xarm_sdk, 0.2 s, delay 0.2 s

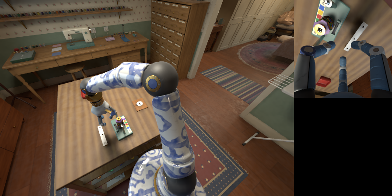R 437 259 164, 1 0 -100, -24 97 0, 41, tips 0 -29 147, 25 15 147, -25 14 146. Base. Camera 17 128 719, 67 -19 -72, -28 -96 0
arm.set_servo_cartesian([437.2, 259.1, 164.3, -179.8, 0.7, -166.2])
arm.set_gripper_position(248)
arm.move_thumb(0.0, -28.6, 146.8)
arm.move_index(25.2, 14.8, 146.6)
arm.move_middle(-24.6, 14.1, 146.4)
base.move(0.0, 0.0, 0.0)

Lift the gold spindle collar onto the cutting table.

arm.set_servo_cartesian([450.8, 195.5, 163.8, -179.7, -0.1, -165.9])
arm.set_gripper_position(250)
arm.move_thumb(0.0, -28.5, 147.0)
arm.move_index(25.5, 15.1, 146.5)
arm.move_middle(-25.1, 14.3, 146.5)
base.move(-0.1, 0.1, 0.0)
